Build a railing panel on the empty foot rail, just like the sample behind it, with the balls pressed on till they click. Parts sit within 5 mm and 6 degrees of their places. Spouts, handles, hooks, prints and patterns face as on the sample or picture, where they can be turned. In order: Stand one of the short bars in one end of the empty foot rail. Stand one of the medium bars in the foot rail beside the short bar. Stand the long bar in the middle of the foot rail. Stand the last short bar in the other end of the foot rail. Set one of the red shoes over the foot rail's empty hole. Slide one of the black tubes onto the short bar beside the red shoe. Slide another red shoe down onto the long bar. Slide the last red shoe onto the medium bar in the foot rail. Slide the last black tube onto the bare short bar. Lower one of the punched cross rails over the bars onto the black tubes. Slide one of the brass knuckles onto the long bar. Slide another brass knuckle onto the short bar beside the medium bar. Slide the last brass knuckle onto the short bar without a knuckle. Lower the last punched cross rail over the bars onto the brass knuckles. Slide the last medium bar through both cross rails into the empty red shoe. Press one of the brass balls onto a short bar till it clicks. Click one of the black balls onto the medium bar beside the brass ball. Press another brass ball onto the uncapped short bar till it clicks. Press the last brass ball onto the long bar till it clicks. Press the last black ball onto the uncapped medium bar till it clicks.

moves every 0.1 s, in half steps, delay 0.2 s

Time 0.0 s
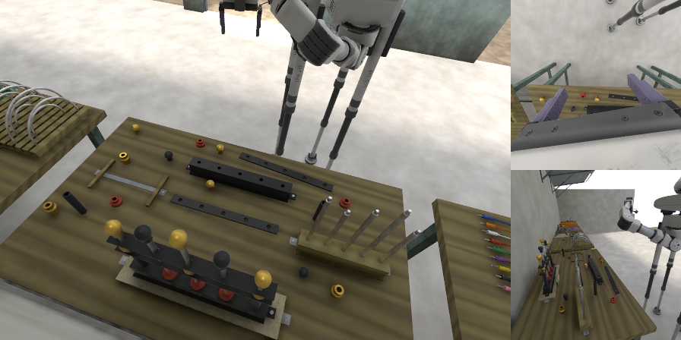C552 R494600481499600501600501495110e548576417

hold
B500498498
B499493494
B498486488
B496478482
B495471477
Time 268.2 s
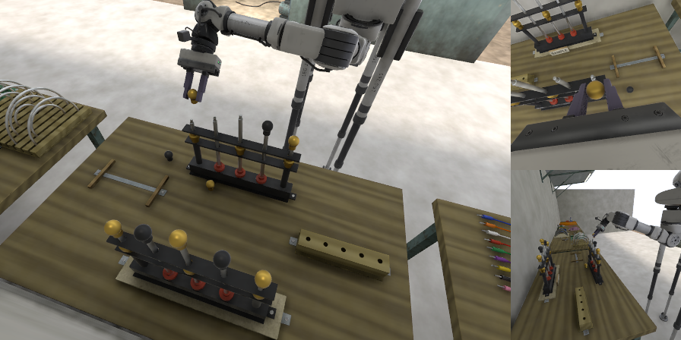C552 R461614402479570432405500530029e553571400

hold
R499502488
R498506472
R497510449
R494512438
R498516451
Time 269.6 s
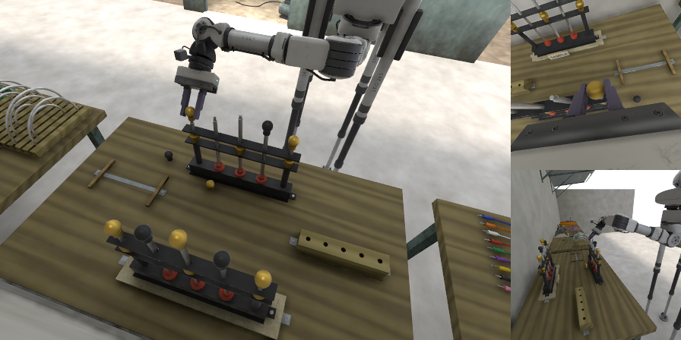C552 R460620390478570432405500530029e557575396

R499500498
R499496498
R501492497
R501492497
R501498497
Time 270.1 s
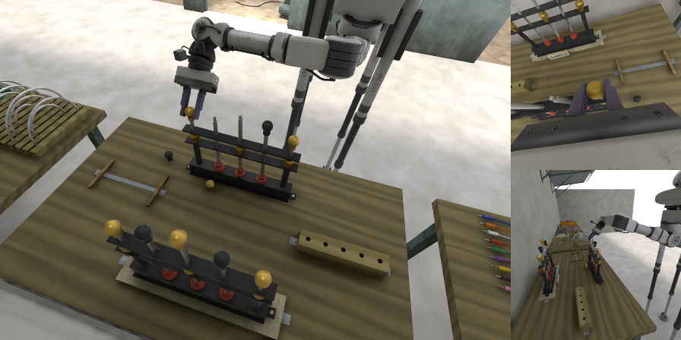C552 R460619389479570432405500530029e557575397

R499506498
R500508500
R501508502
R501506502
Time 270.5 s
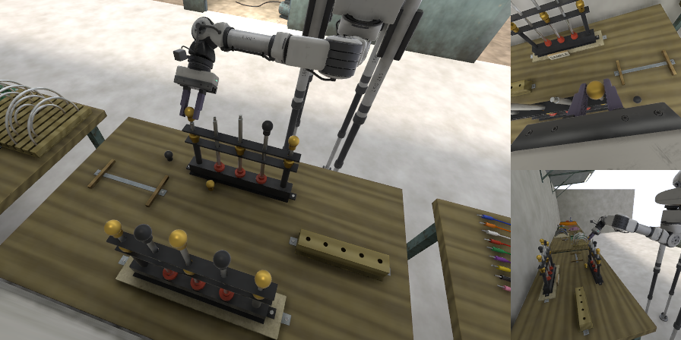C552 R460620389479570432405500530029e557575396

hold
hold
R499500498
R500494500
R499492503
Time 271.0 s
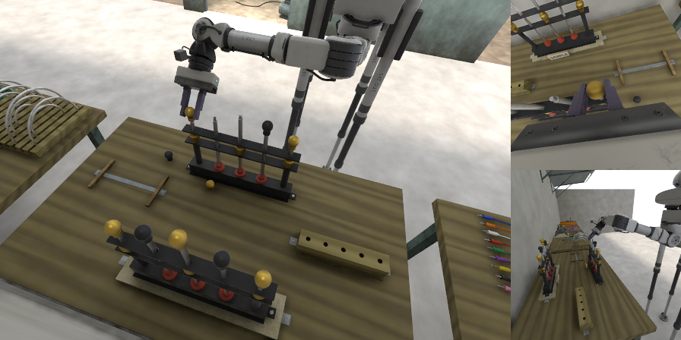C552 R460620389478570432405500530029e557575396

R501492504
R501500504
R499506503
R500508500
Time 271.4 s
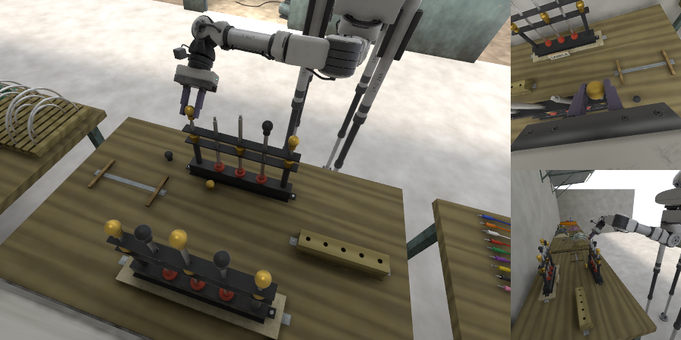C552 R460619390479570432405500530029e556575397

R500508500
hold
hold
hold
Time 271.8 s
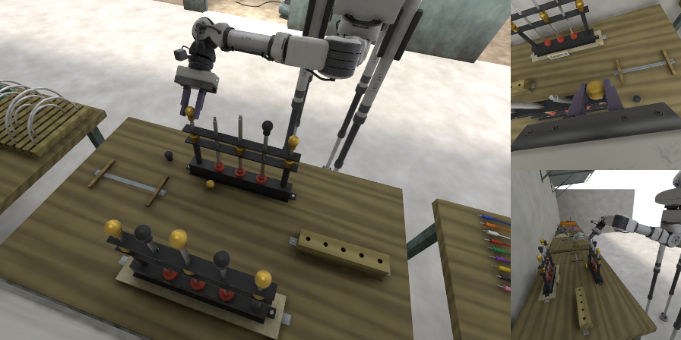C552 R460620390478570432405500530029e556575397

R500500500
R500494500
R498492497
R498494497
R499500498
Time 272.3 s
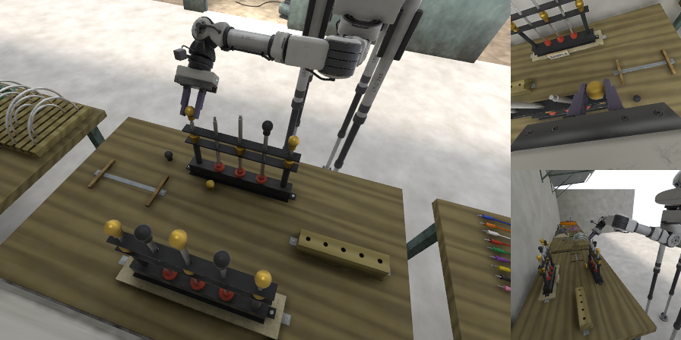C552 R460619390479570432405500530029e556575397

R500504500
R500508500
R500508500
hold
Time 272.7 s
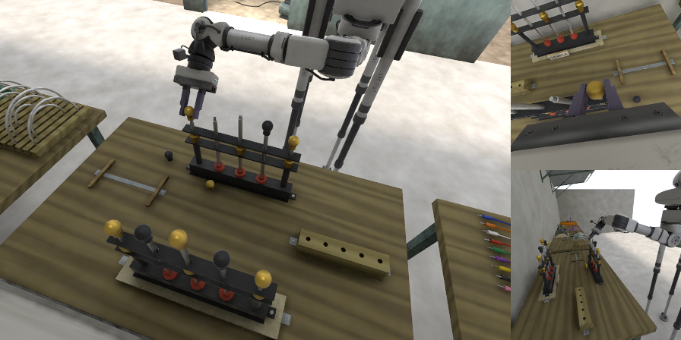C552 R460620390479570432405500530029e556575397

R500502500
hold
hold
R500504500
R499508498
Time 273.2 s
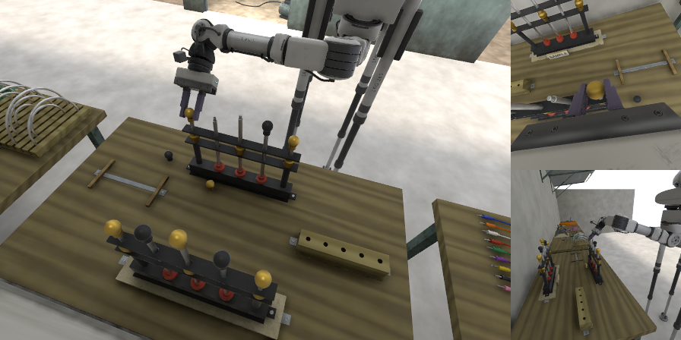C552 R460621390479570432405500530029e556576396

R499514498
R499514498
R499516498
R498520497
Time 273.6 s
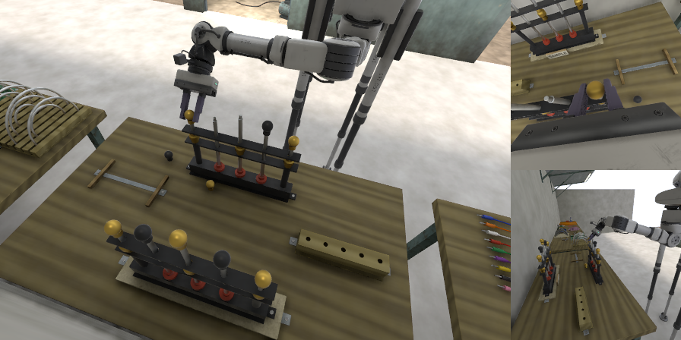C552 R460622389478570432405499530029e556576396

hold
hold
R499516498
R499512498
R499508498
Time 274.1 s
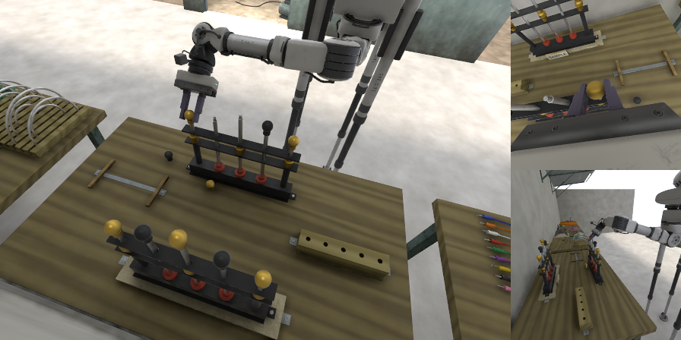C552 R459622389478569431404499530029e556577396

R498506497503500498521
hold
R499506498
hold
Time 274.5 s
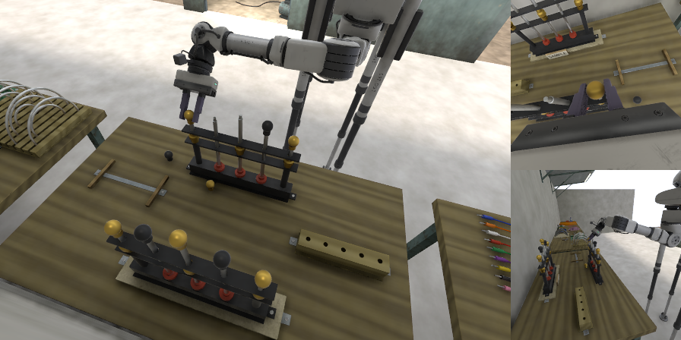C552 R459622389479570432404499530030e556577396

R500500500
hold
hold
hold
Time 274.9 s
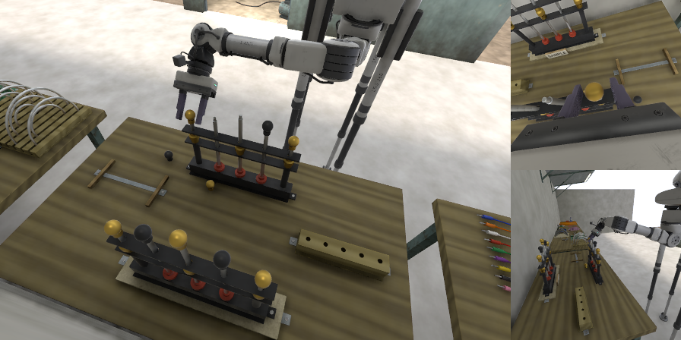C552 R459623389479571432404500530050e556577396

hold
hold
hold
hold
hold
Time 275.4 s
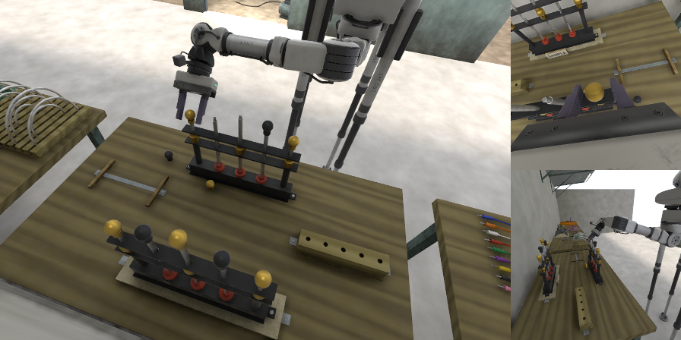C552 R459623389479571432404500530050e556577396

R500488500
R500476500
R500460500
R500452500500500500460
R500458500503500498460
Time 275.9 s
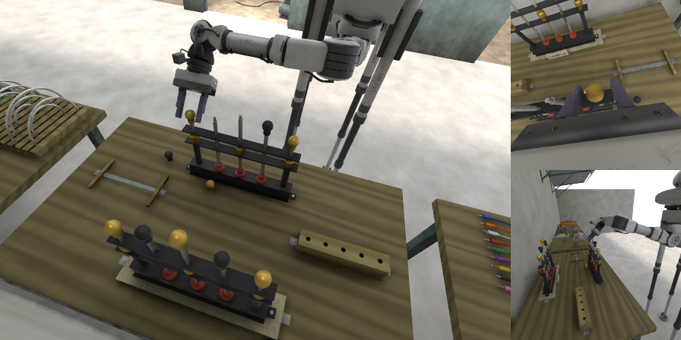C552 R459620389479571432405500530050e556575397

R501474502509500496460
R501490502518500495500
R502498503526500492460
R502504503530500491467
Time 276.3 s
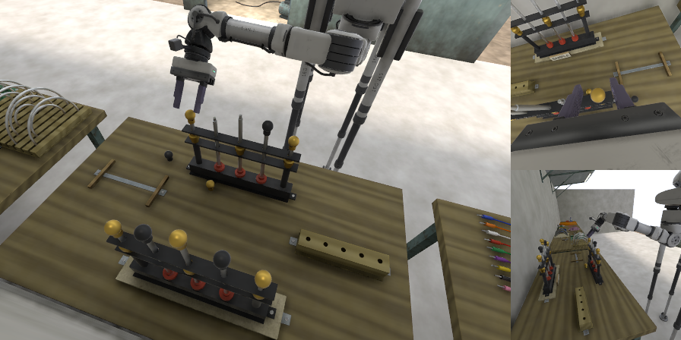C552 R459612389480575437405500530033e556573398

R502504506532500490500
R502504506534500489500
R500500507534500489500
R502498506534500489500
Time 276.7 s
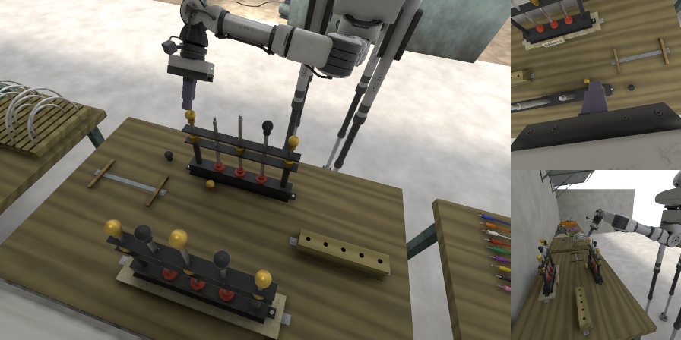C552 R460613390485587454405500530000e555575397

R502496506534500489500
R502496506532498490500
R502498506526498492500
R502502503518500495500
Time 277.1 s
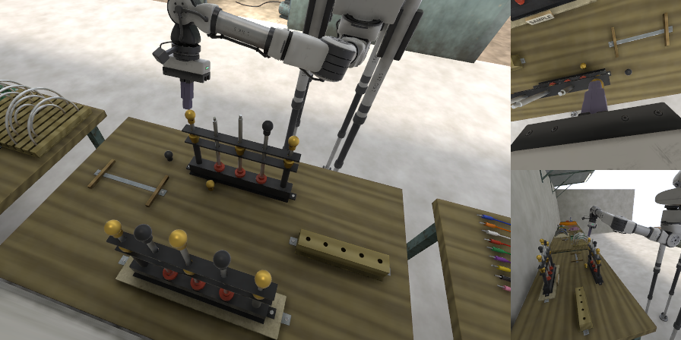C552 R460612392494598479405500530000e551578398

R501506502512500497500
R500510500
R500512500
R500514500
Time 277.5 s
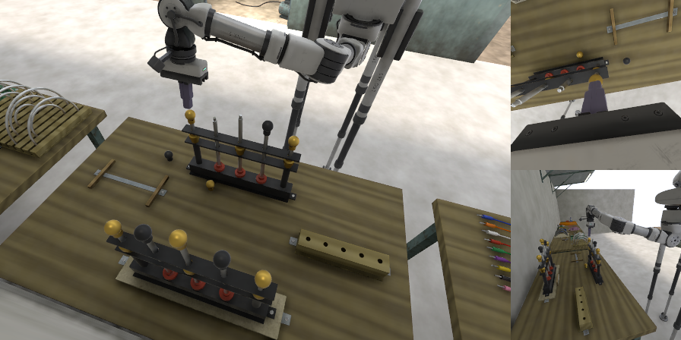C552 R460613392496599489404500530000e549580399

R500516500
R500516500
R500518500
R500524500
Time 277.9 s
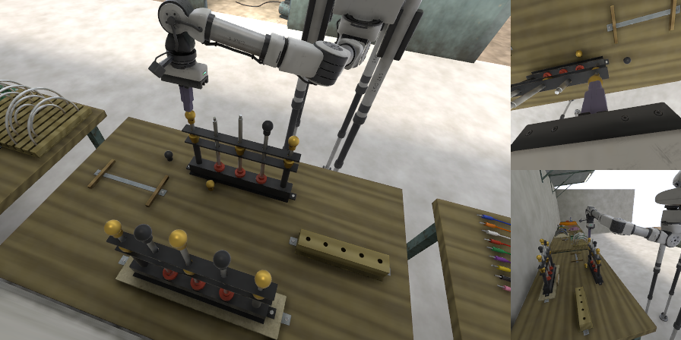C552 R460615392496599489404500529000e550581398

R499530498
R499534496
R499538496
hold
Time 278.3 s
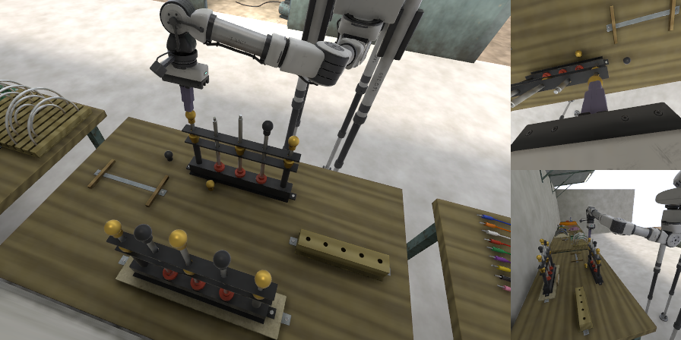C552 R460615393496599488404499529000e550581398

R498538497
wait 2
R497530495
R497520495
R498502497
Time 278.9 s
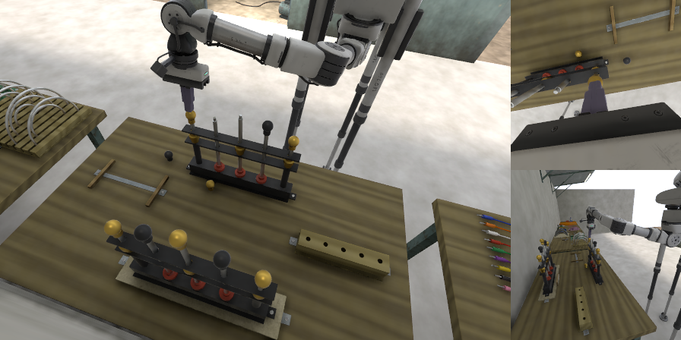C552 R461616393495599488404499529000e550581398

R501482497
R499472498
R500472500
R500486500
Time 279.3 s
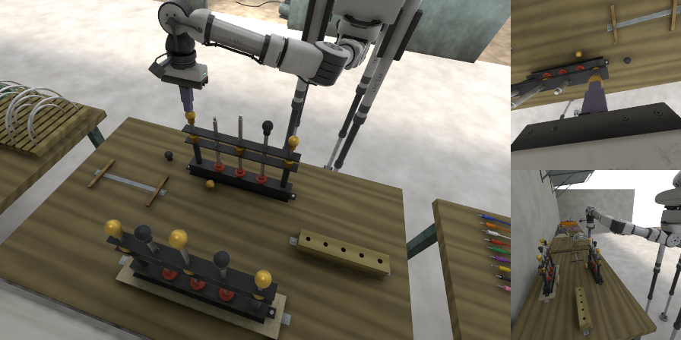C552 R460614392497599489404500529000e549579399

R500496500
hold
hold
B504502500
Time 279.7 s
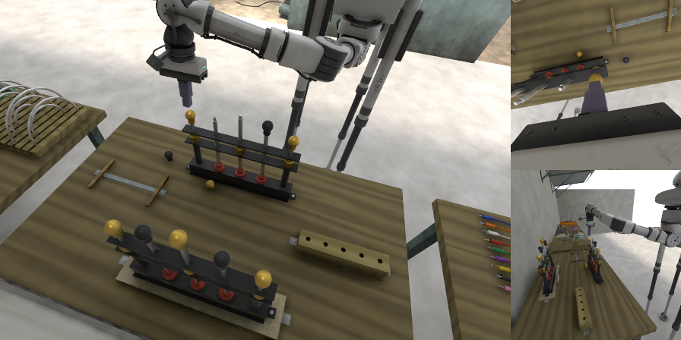C552 R460611392496599489404500530000e549578399

B515506500
B530511500
B543516500
B549518500
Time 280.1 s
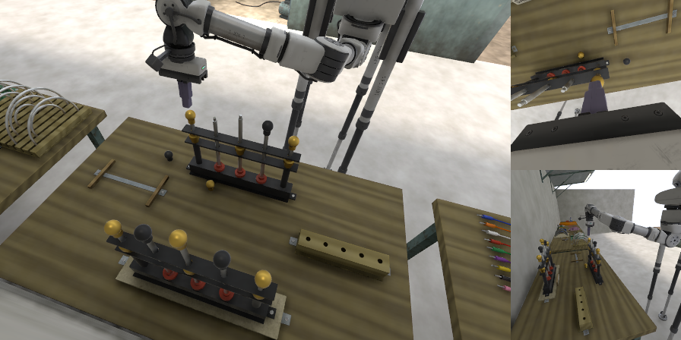C552 R461610384496599489404500530000e549578393

B548517500
B539514499
B524509499
hold
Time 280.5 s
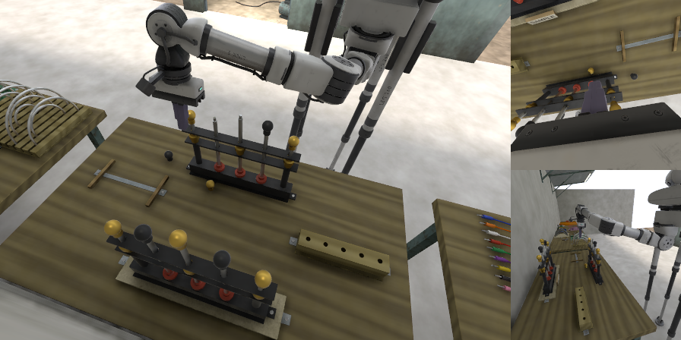C552 R461611364496599489404500530000e550578373

hold
hold
hold
hold
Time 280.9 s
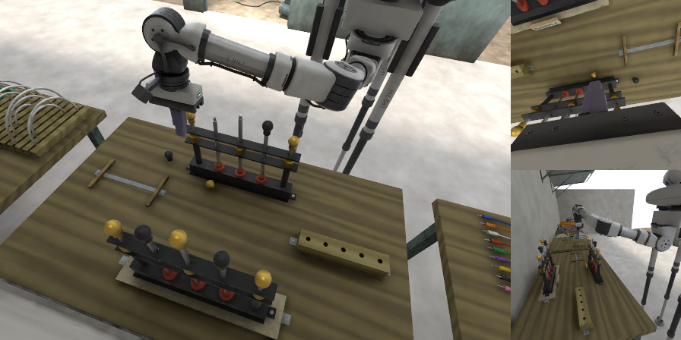C552 R461610364496599489405500530000e550578371

hold
hold
R500496500498504501540
R502492499498510501500
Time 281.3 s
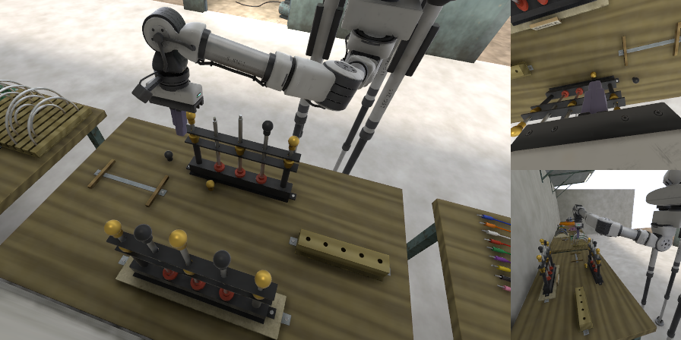C552 R461611364496599489405500530000e550578371

R503490498497520502500
R505492497494528502500
R507500493492532503500
R507508493493536505500
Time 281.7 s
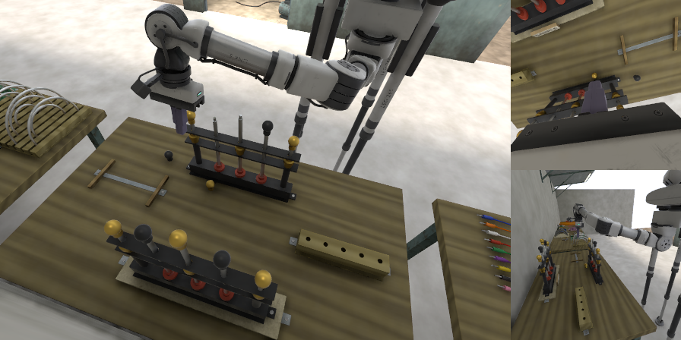C552 R462609363493599486411500545015e552578370

R507516493493538505500
R505520497492538506500
R505522497493538507500
R505524497493538507500
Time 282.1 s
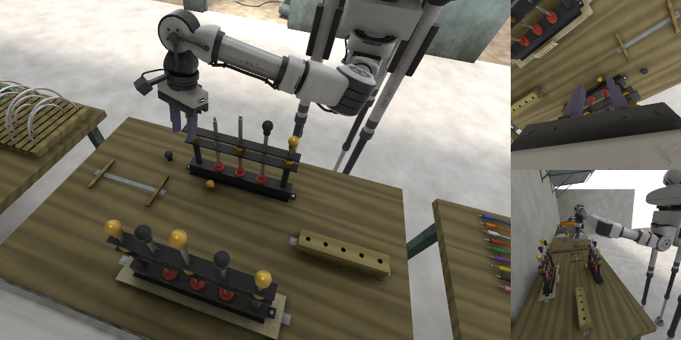C552 R463612362486598484423500564040e558579366

R505528497494536509500
R503530498494536509500
R503530498496536508500
R502530499496538508500
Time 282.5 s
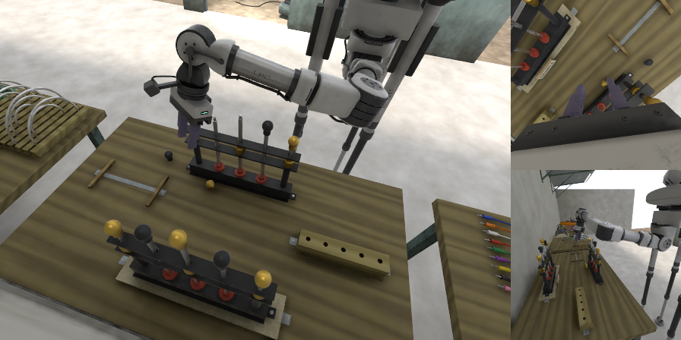C552 R464618361474595484446500584040e565584362

R503530501497538509500
R503532501497538509500
R504532502498536511500
R502530503498536511500
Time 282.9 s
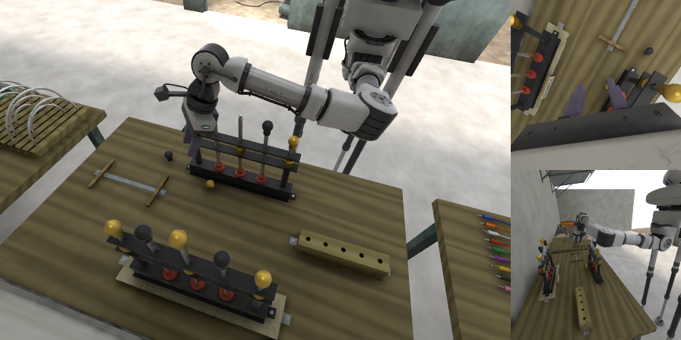C552 R465624361464593489471500596040e572591358

R502530503498538511500e526548489
R505530504500538510500
R506532505501538512500
R506532505501536512500
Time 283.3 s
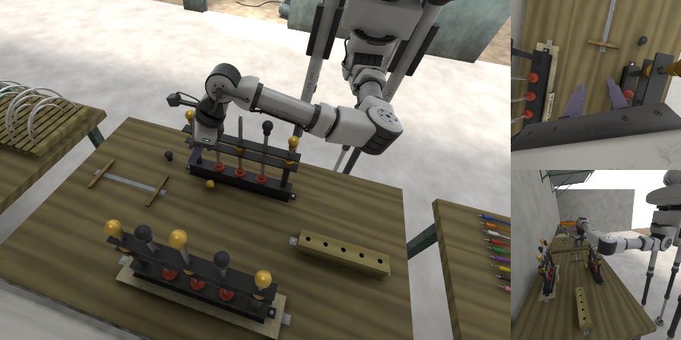C552 R465631362456590499498500600040e578600356

R506530505502536511500
R506530505502538511500
R506530505502538511500
R509530506504538509500
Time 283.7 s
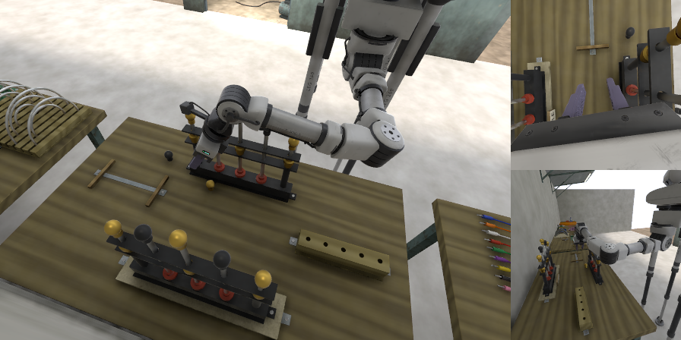C552 R467636363450586511521500598040e583609355

R509530506504536509500
R510532508504536509500
R510532508506538508500
R512532507506538508500
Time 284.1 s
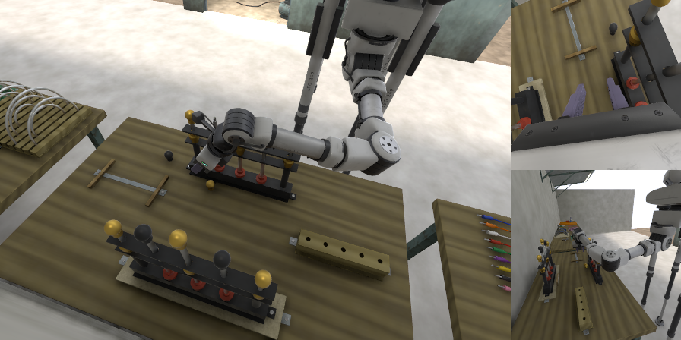C552 R469644364450582529549500587040e585618356

R510534508507538507500
R510534508507538507500
R510536508507538507500
R512538507507538507500
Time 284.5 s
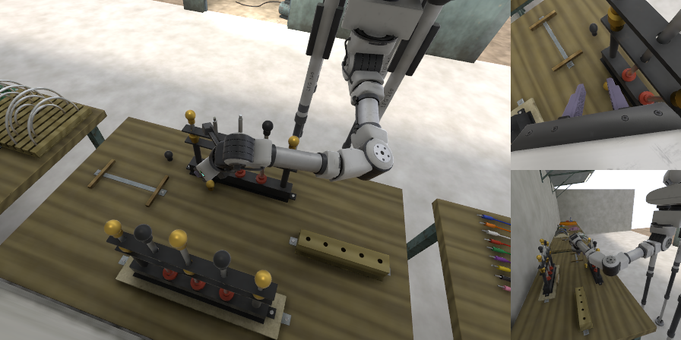C552 R471651365456577546571500570040e583625357

R512540507509538506500
R510542508509536506500
R508542509508532504500
R507540510507526503500
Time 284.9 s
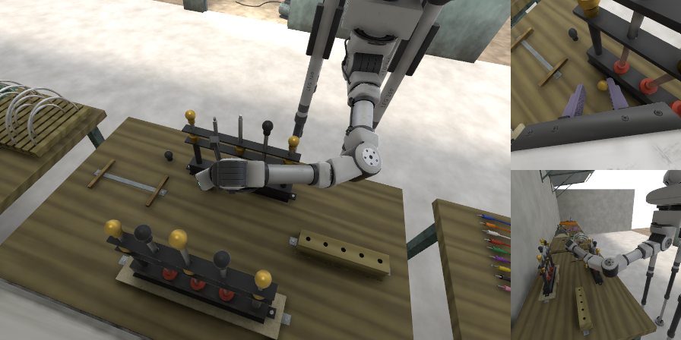C552 R473658367465572559586500552040e578630360

R504530509504518502500
R502520506501510502500
R501510502500504500500
R500504500
